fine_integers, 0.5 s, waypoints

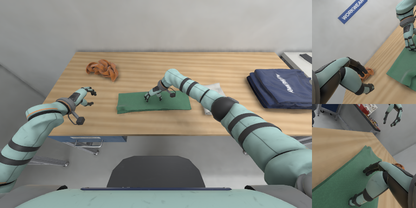R 517 15 821, 0 0 -100, -6 100 0, 72, tips 12 -3 104, 18 82 106, 4 82 105. L 419 301 972, 41 -8 -91, -89 15 -42, 30, tips 13 -18 104, 18 -61 105, 4 -61 105. Base. Head 0 53. Camera 104 2 1411, 54 0 -84, 0 -100 0
51695,1485,82125,965,-31398,-16,7193,1246,-282,10446,1776,8157,10553,352,8186,10526,41940,30095,97160,-18202,21653,-4871,2995,1283,-1813,10446,1772,-6059,10528,365,-6077,10520,0,0,0,4,9197

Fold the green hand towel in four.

51702,1477,81761,860,-31366,25,6288,1243,219,10446,1776,7749,10552,352,7695,10521,41953,30076,97142,-18204,21655,-4869,3028,1276,-1843,10445,1767,-6095,10527,362,-6080,10517,1,-29,0,1,9197
